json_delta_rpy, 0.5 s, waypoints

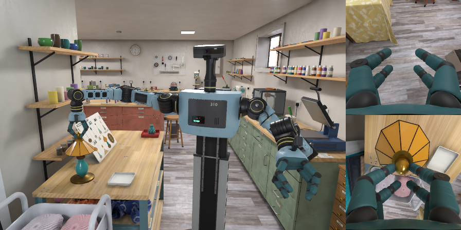R 291 -667 1069, 0 0 -100, -57 82 0, 21, tips 18 -20 131, 19 17 130, -19 13 129, -19 -12 129. L 597 348 1110, 80 14 -58, 17 -98 0, 41, tips 18 29 131, 19 -29 131, -19 -29 131, -19 29 131. Base. Camera 1234 208 1441, -92 -32 -21, -33 94 1

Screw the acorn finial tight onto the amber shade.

{"right": {"position": {"x": 3.2, "y": -6.4, "z": 0.7}, "rotation": {"roll": 0.1, "pitch": 0.0, "yaw": -24.4}, "grip": 0.03, "thumb": {"thumb_x": 0.0, "thumb_y": 24.0, "thumb_z": -10.3}, "index": {"index_x": 0.0, "index_y": -31.4, "index_z": -18.2}, "middle": {"middle_x": 0.0, "middle_y": -26.9, "middle_z": -14.7}, "ring": {"ring_x": 0.0, "ring_y": 26.0, "ring_z": -15.0}}, "left": {"position": {"x": -0.1, "y": -0.1, "z": 0.0}, "thumb": {"thumb_x": 0.0, "thumb_y": 0.1, "thumb_z": 0.0}, "index": {"index_x": 0.0, "index_y": -0.2, "index_z": 0.0}, "middle": {"middle_x": 0.0, "middle_y": -0.2, "middle_z": 0.0}, "ring": {"ring_x": 0.0, "ring_y": 0.2, "ring_z": 0.0}}, "base": {"forward": 0.0, "left": 0.1, "turn_left": 0.0}}
